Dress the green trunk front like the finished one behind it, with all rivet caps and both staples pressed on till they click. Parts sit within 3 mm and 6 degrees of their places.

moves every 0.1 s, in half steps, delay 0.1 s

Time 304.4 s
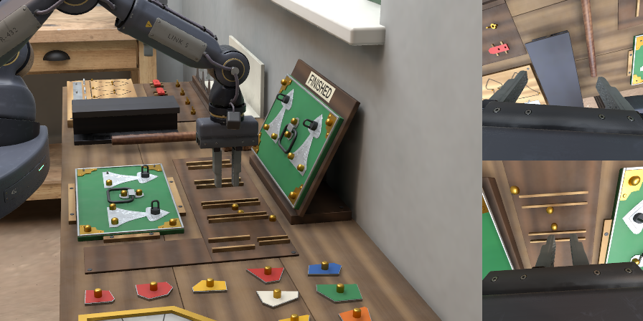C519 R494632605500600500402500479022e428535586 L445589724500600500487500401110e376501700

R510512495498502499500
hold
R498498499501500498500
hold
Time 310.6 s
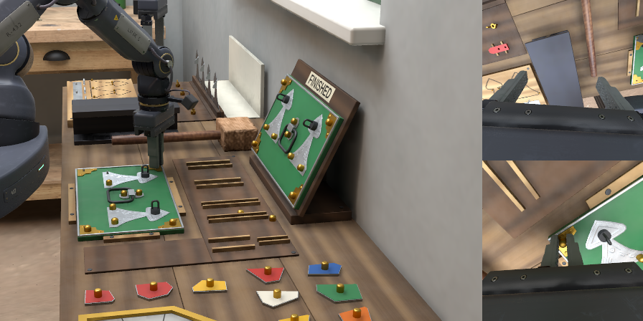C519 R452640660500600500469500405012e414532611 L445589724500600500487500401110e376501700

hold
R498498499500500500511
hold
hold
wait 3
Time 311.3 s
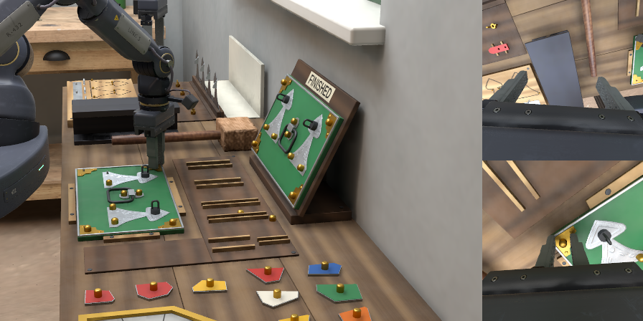C519 R452640660500600500469500405023e415533612 L445589724500600500487500401110e376501700

hold
R497486501
R497472505
R498476515
R497498524
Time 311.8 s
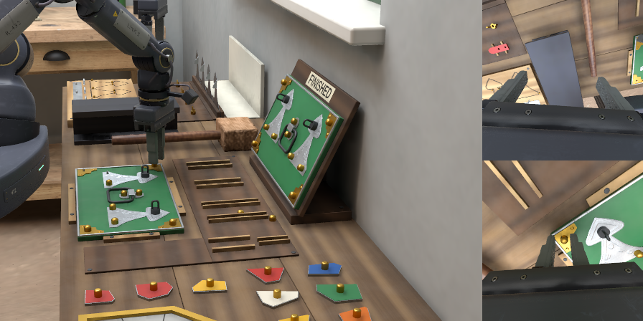C519 R452637662500600500469500405023e413531611 L445589724500600500487500401110e376501700

R498514520
R498514508
R498514499
R498518499
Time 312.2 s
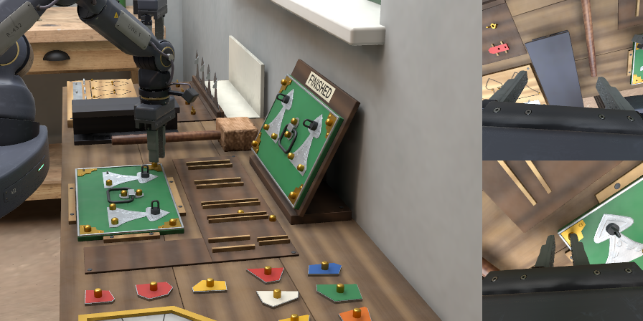C519 R452638664500600499469500405023e414533614 L445589724500600500487500401110e376501700

R498520499
hold
R497510498
R498500499
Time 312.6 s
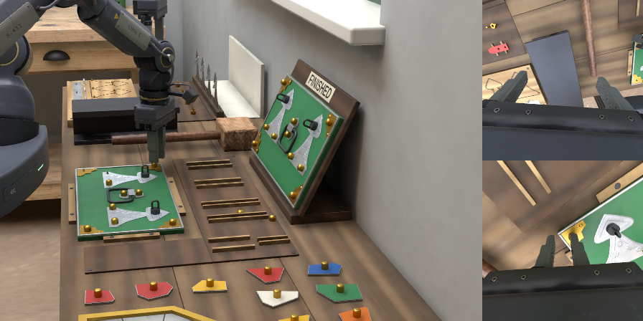C519 R452638664500600499469499405023e414534614 L445589724500600500487500401110e377501700

R498496499
hold
hold
hold
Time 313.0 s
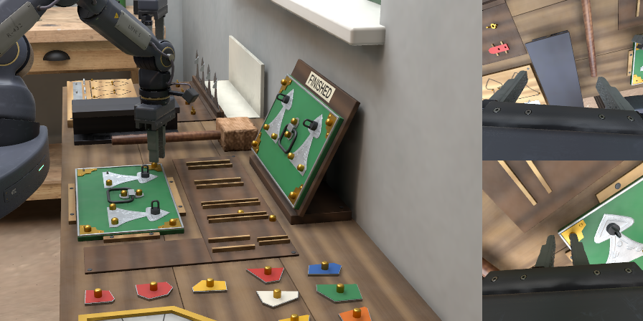C519 R452638665500600499469500405023e414533614 L445589724500600500487500401110e376501700

R502476492
R510458483500498500500
R534456460500496500500
R554470434500496500500
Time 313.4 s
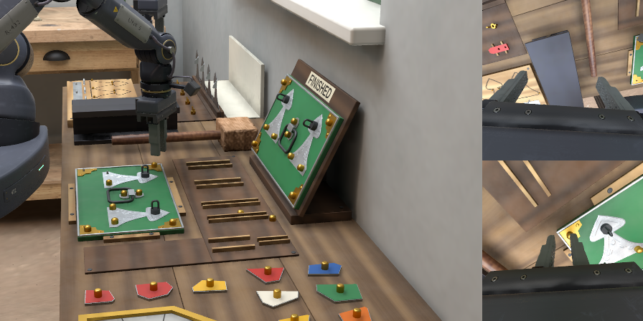C519 R455632661500600500470500405023e414530610 L445589724500600500487500401110e376501700

R569484420500494500500
R570494416500490500500
R572498415500488500500
R571498417500486500500
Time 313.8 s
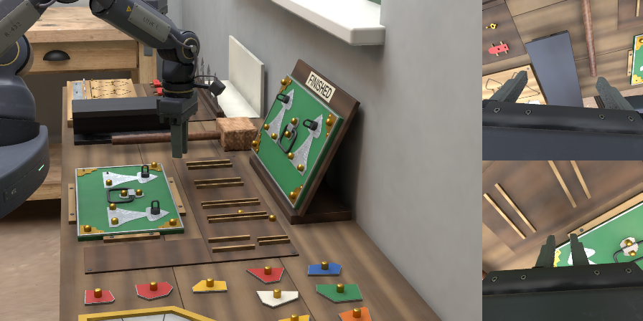C519 R469630644500600500476500403023e420530599 L445589724500600500487500401110e376501700

R573498413500484500500
R572498412501484498500
R571500414501484498500
R572500415500482500500
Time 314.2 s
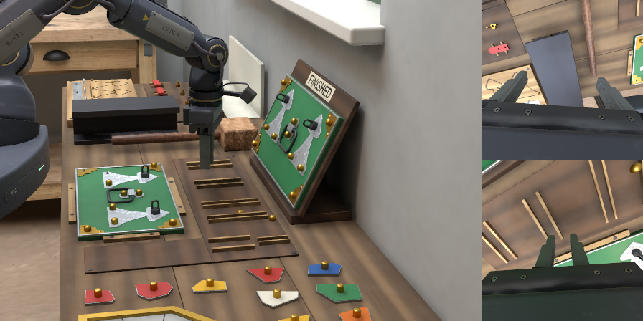C519 R485630626500600500487501401023e427534588 L445589724500600500487500401110e376501700

R571500417498484499500
R572498415498486499500
R573498413500488500500
R573500413500490500500
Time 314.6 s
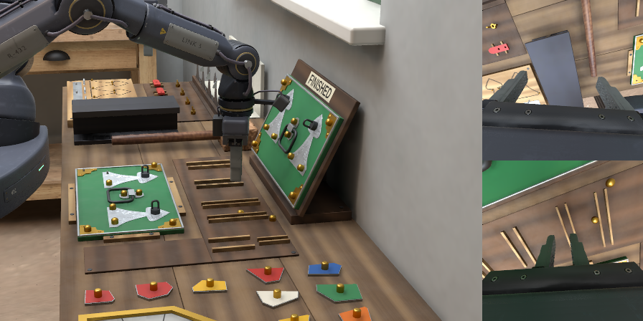C519 R502630607500600500499500400023e433543579 L445589724500600500487500401110e376501700

R569502418501492498500
R566506421499494497500
R548516440
R530524462500498500500
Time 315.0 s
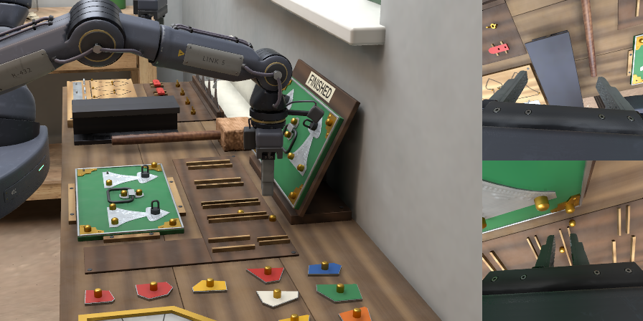C519 R513632593500600500502500400023e438555575 L445589724500600500487500401110e376501700

R512516484
hold
hold
hold
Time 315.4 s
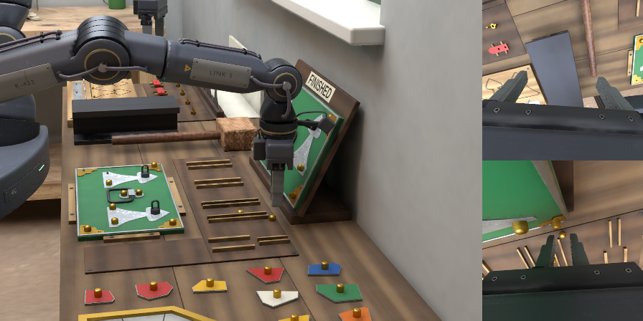C519 R515634591500600500503500400023e439559575 L445589724500600500487500401110e376501700

R498508499
R498520499498500499500
R498530499
R498532499
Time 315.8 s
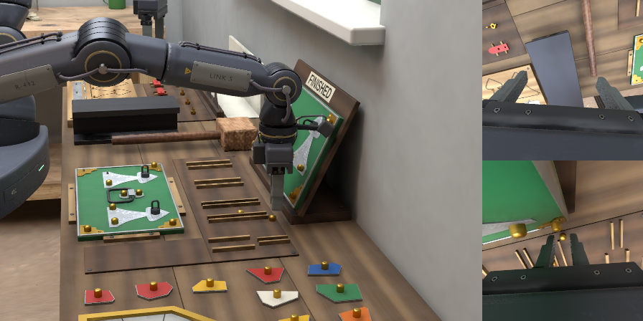C519 R515638592500600499503499400023e440561575 L445589724500600500487500401110e376501700

R497528498
R497520498
R497510498
hold
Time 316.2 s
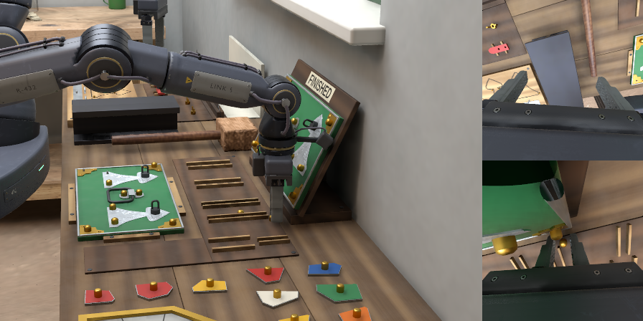C519 R515643592500600499503499400023e440563575 L445589724500600500487500401110e376501700

hold
R498498499500500500477
hold
hold
hold
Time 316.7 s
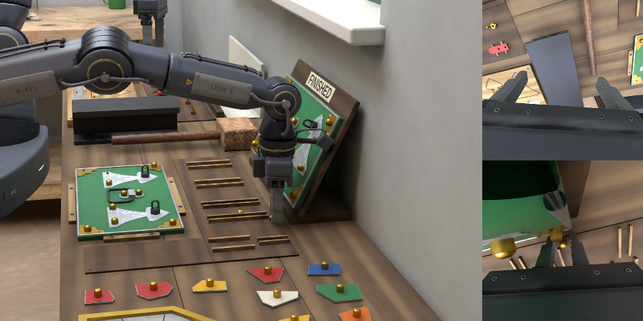C519 R515643592500600499503499400014e440564576 L445589724500600500487500401110e376501700

hold
hold
R497494498
R497474498
R495454501
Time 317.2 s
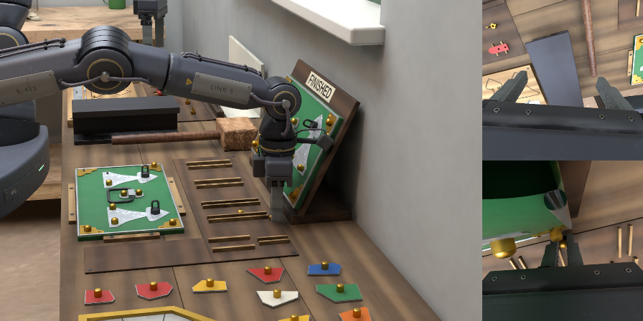C519 R515642592500600499503499400012e440562575 L445589724500600500487500401110e376501700

R471442517
R442446535
R419462549
R408484556
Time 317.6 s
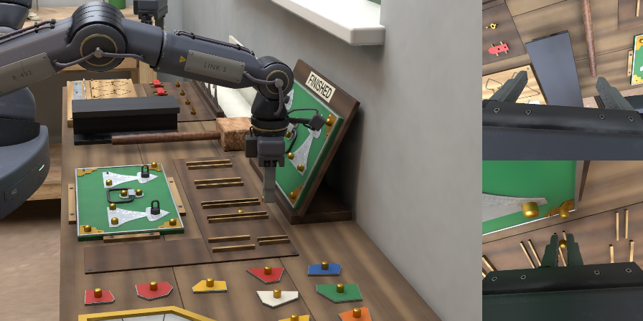C519 R507631597501600499503499400012e435545575 L445589724500600500487500401110e376501700

R404496559e463432503
R404498559
R404500559502500501500
R402500562
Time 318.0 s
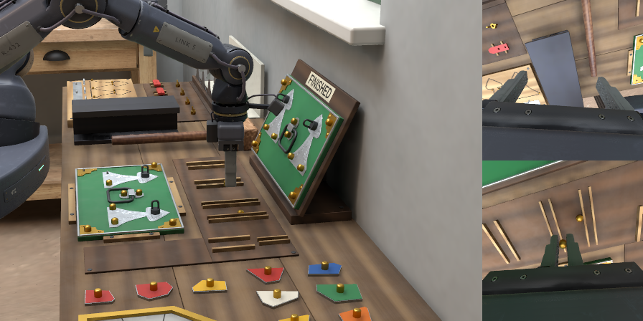C519 R488631609501600499503499400012e427532577 L445589724500600500487500401110e376501700

R403498560
R404498559
R403498560
R407498558
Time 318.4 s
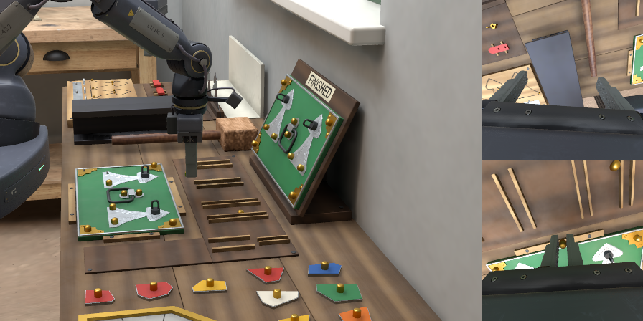C519 R469631622501600500503500400012e419524583 L445589724500600500487500401110e376501700

R403498560
R404498559
R404498559
R403500560
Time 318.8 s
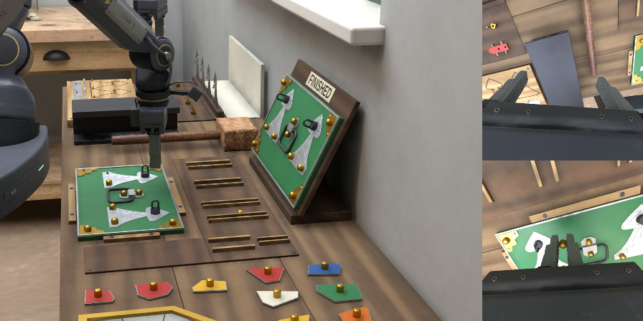C519 R450630635500600500503500400012e411518591 L445589724500600500487500401110e376501700

R405502560
R413504555
R434512540
R458520524
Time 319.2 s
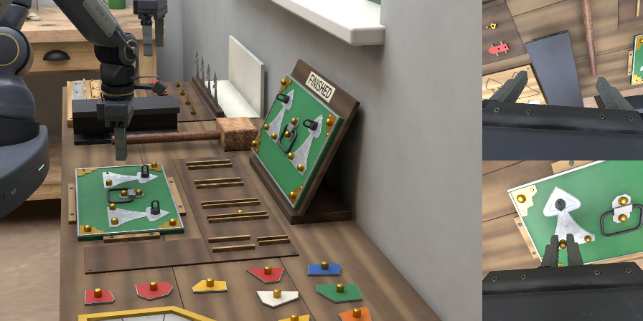C519 R431631647500600500503500400012e404516601 L445589724500600500487500401110e376501700

R480516509
R492506502
hold
hold
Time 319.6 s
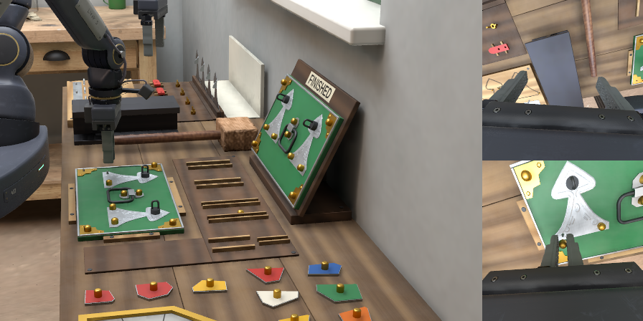C519 R428634649500600500503500400012e404517603 L445589724500600500487500401110e377501700

R501504498
R501512498
R501518498
R501520498
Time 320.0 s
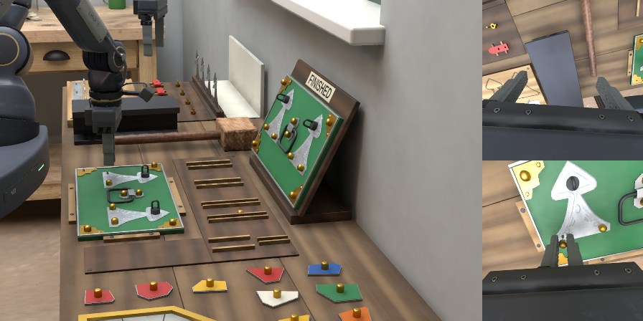C519 R428636649500600500503500400012e405518604 L445589724500600500487500401110e376501700

R500518500
R498516499
R497514498
R497512498
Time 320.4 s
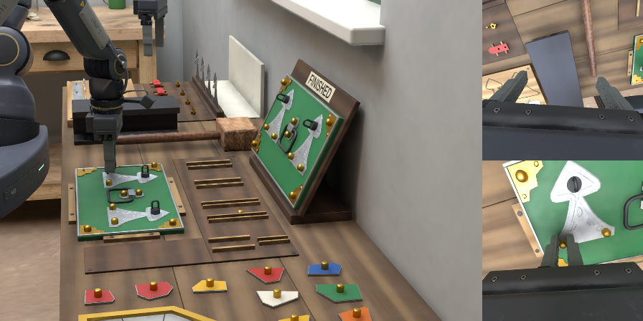C519 R428640649500600500503500400012e406520606 L445589724500600500487500401110e376501700

R498512499
R498516499
hold
hold
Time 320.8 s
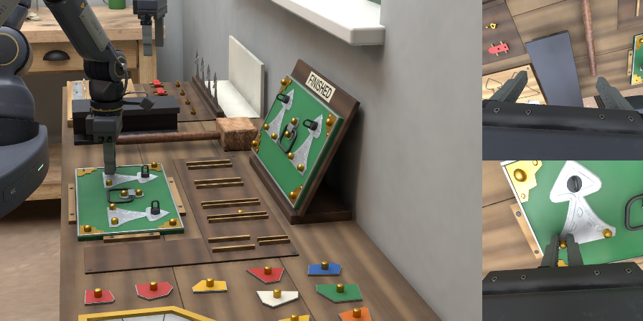C519 R428641649500600500503500400012e406521606 L445589724500600500487500401110e377501700

R499506497
R499502497
R499500497
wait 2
R497500498500500500511
hold
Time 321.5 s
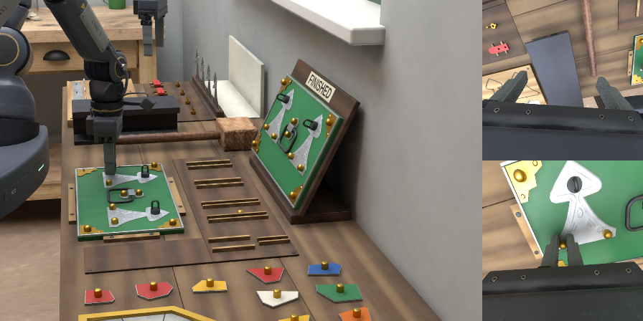C519 R428641649500600500503500400012e406520606 L445589724500600500487500401110e376501700

hold
hold
hold
hold
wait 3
